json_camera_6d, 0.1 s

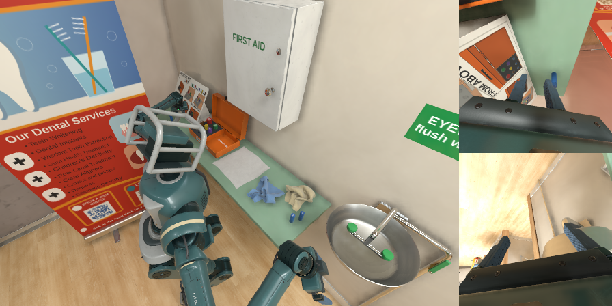R 292 396 663, 60 60 52, 7 -69 72, 110. L -350 -283 1512, -10 31 95, -96 23 -18, 36. Base. Camera 935, -4 -73 -69
{"right": {"position": [0.292, 0.396, 0.663], "rotation": [-0.795, 0.398, 0.457, 0.067, -0.692, 0.719], "gripper": 0.110}, "left": {"position": [-0.350, -0.283, 1.512], "rotation": [0.271, 0.924, -0.269, -0.957, 0.229, -0.177], "gripper": 0.036}, "base": [0.000, 0.000, 0.000]}

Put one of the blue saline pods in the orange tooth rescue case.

{"right": {"position": [0.292, 0.396, 0.663], "rotation": [-0.795, 0.398, 0.457, 0.067, -0.692, 0.719], "gripper": 0.110}, "left": {"position": [-0.380, -0.289, 1.529], "rotation": [0.371, 0.896, -0.245, -0.915, 0.307, -0.261], "gripper": 0.036}, "base": [0.000, 0.000, 0.000]}
